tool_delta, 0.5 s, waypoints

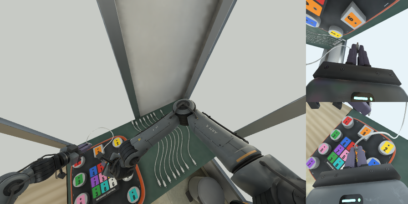R -263 650 52, -68 72 16, 25 2 97, 10. L -393 654 136, 26 76 59, -90 -3 43, 11. Base. Camera 1671, 0 82 57, 100 0 0

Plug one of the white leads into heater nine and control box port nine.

R489506531498500498490 L524485523501500497489 B500500500
